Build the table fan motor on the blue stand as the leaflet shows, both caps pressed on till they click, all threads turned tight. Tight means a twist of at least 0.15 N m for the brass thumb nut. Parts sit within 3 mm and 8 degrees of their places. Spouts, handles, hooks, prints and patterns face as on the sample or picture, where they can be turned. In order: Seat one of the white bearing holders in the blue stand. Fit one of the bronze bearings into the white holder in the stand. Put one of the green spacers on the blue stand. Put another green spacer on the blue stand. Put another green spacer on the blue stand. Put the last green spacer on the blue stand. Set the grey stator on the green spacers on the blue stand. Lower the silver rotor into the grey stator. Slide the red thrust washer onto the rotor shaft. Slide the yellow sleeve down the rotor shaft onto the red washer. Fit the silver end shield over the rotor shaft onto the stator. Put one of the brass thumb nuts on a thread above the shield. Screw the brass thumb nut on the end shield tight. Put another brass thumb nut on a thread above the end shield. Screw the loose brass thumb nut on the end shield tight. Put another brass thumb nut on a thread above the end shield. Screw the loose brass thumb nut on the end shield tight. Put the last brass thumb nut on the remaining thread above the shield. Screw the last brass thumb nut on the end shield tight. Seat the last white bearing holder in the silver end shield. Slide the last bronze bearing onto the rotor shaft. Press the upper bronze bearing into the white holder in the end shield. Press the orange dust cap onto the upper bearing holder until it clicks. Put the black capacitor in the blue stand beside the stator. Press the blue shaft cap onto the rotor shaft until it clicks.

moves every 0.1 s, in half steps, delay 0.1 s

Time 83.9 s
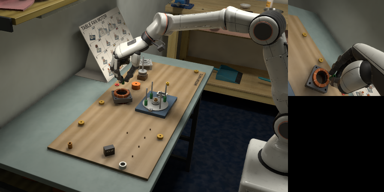C530 R486659563489599506401490490003t521555676i533579678m509579678r486560580l469559573e609579510

R587464440499496498500
R590468441498496497500t501509498
R589474442498496497500
R584480445498496497500
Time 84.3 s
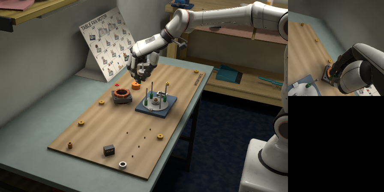C530 R505651551488599506401489487003t521555676i533579677m509579677r486561580l468559572e627572498

R575486451498496497500
R556492462
R538498474
R528508484498498497500
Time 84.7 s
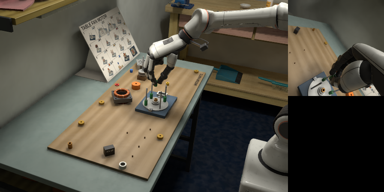C530 R520648540488599506402489485003t521555677i533579678m509579677r486561580l468559572e642570487

R523512487
R513508491
hold
hold
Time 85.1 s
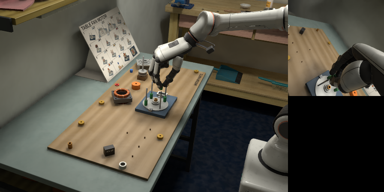C530 R525650537489599505402490485003t521555677i533579678m509579677r486561580l468559572e645570484

hold
R501504502499500496500
R499508503500500493500
R498510501500500493500
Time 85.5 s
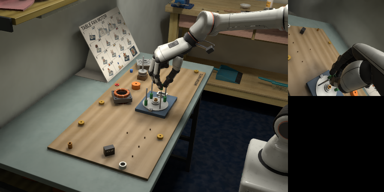C530 R525651537490599505402491485003t521555677i533579678m509579677r486561580l468559572e645570485

R500510500499500496500
R500510500
R501510502
R503506501
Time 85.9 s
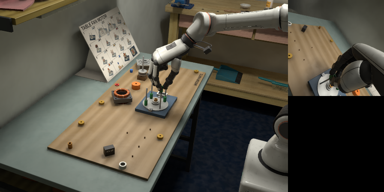C530 R525653537494600505401495485003t521555677i533579678m509579677r486561580l468559572e643570486

R502502499t501507498
Rt501506498i500497499m499497499
hold
R503502501l501500501
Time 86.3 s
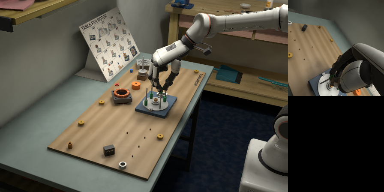C530 R525654537494600505401495485003t521555677i533579678m509579678r486561580l468559572e643570486

R503516501
R500532500
R500548500
R500554500
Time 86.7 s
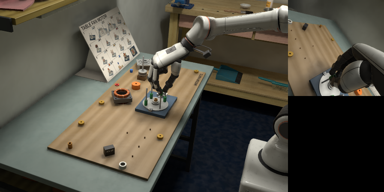C530 R525658537494600505401495485003t521555676i534579677m508579678r486561580l469559573e642570487

R503556501
R503552501500500500500t501504499i499498500
R501540502t500501500i500499500m500499500
R500526500t500499500i500501500m500501500
